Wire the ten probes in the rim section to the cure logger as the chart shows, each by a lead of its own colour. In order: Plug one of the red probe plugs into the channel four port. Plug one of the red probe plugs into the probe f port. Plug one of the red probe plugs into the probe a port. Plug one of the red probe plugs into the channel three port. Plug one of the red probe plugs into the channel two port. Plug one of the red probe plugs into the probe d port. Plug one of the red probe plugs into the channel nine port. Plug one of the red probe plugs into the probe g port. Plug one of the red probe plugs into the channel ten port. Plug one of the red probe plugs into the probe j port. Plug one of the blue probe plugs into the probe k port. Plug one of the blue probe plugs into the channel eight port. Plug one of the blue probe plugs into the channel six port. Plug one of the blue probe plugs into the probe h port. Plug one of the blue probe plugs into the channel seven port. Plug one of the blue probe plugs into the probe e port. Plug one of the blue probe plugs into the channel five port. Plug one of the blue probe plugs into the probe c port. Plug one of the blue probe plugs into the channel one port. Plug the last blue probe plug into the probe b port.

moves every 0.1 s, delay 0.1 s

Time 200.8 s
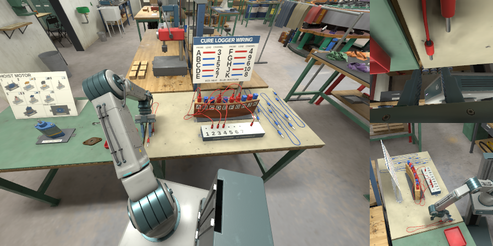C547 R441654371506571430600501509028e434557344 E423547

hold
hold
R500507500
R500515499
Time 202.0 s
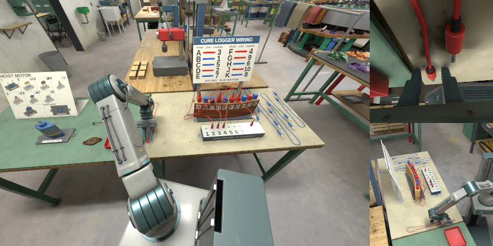C547 R441664371506571430600500508028e433563348 E423547

hold
R500500499500500500500
hold
hold
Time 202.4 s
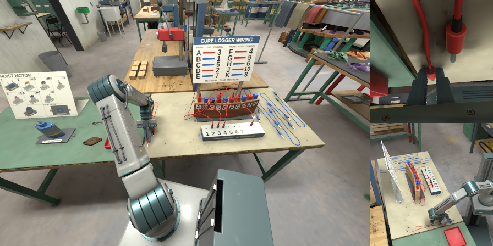C547 R441664371506571430600500509012e433562348 E423547

hold
R500488498501500500500
R501475496502500500500
R501462494506501500500
R501454493509501499500
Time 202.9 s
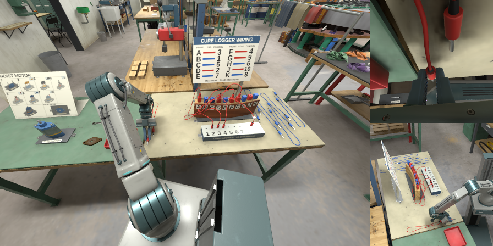C547 R442657370506573432600500509012e434554342 E423547

R503448492510501499500e508456459
R507448491511501499500
R519453494512502499500
R532461498512502499500
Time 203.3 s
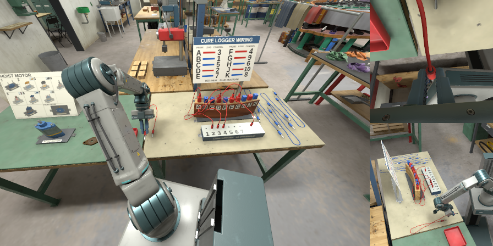C547 R444636367505583444600498506012e440536325 E423547

R545475501512501500500
R552488504512501499500
R556496506512502499500
R556499507512502499500
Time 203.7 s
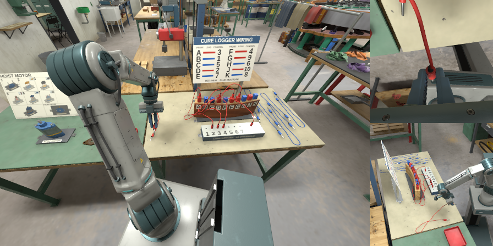C547 R463627367504592460600497503012e451527316 E423547

R556500507513501499500
R556500507513501499500
R557500506513502499500
R557500507513502499500
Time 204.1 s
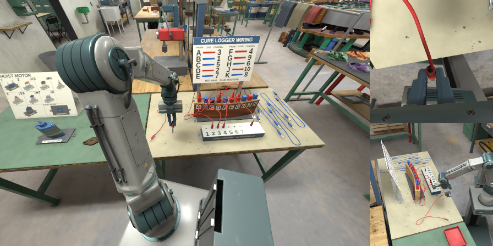C547 R487627370504597477600496500012e460524313 E423547

R556500507513501499500
R556499507513501499500
R557499507513502499500
R557500506513502499500
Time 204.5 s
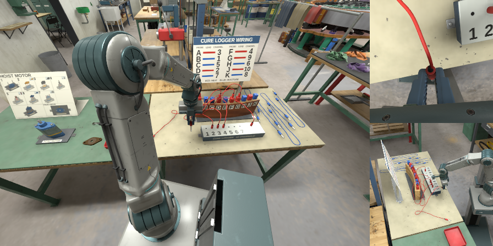C547 R511627373504600496600495497012e468524312 E423547

R557500507513502499500
R556500507513502499500
R556500507513502499500
R557500506513502499500
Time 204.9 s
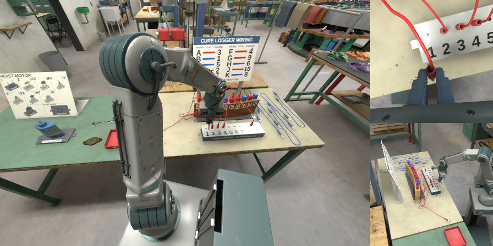C547 R535627376505599514600496493012e478525316 E423547

R557500507513502499500
R556500507513502499500
R556500507513502499500
R557500507513502499500
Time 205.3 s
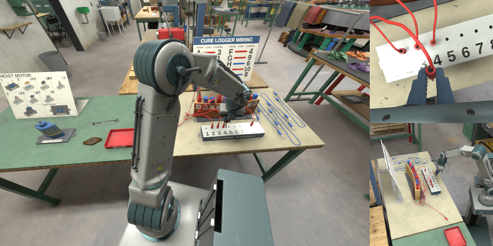C547 R559627379507595532599496490012e492529320 E423547

R557501507513502499500
R556500508513501499500
R556500508513501500500
R555501508513502500500
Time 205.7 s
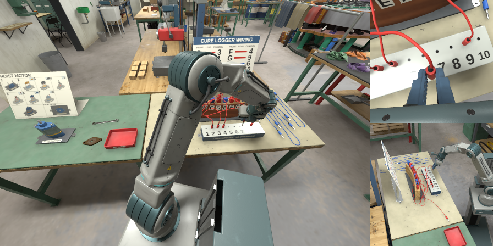C547 R583627381509587548599497487012e509537322 E423547

R554505511514502500500
R551510515514502499500
R540520521512502499500
R526528525511502500500e529532509
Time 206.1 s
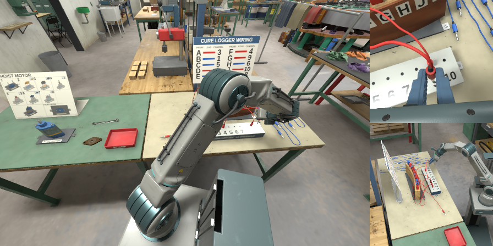C547 R606630386511577563599499484012e526549323 E423547

R511528524508501500500
R501522519505500500500
R498512510
R498504504
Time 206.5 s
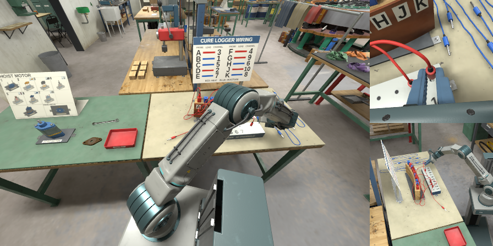C547 R611640395512570570599500483012e532557326 E423547

hold
hold
hold
hold
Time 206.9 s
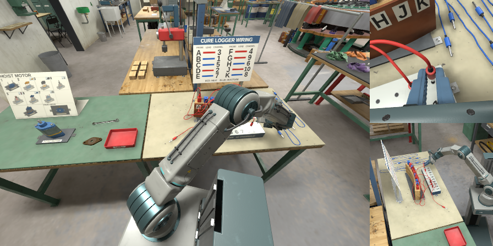C547 R610641395512570570599500483012e532557326 E423547

R499504500
R499509501
R499510501
R500508500499500500500
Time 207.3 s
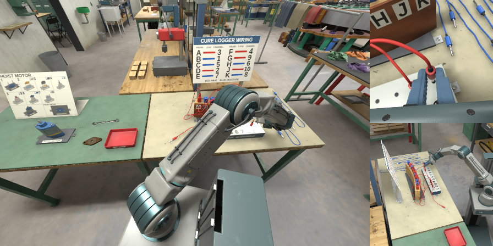C547 R610643395512570570599500483012e533558327 E423547

R500509500
R500512500
R499516500
R499517500
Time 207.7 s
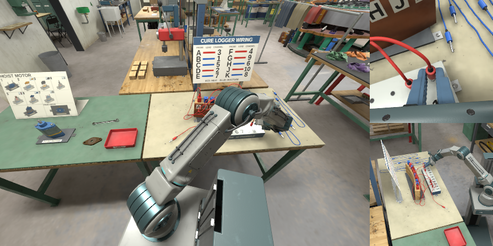C547 R610647395512571570599500483012e534560327 E423547

R499522500
R499522500499500501500
R499520500
R499511500
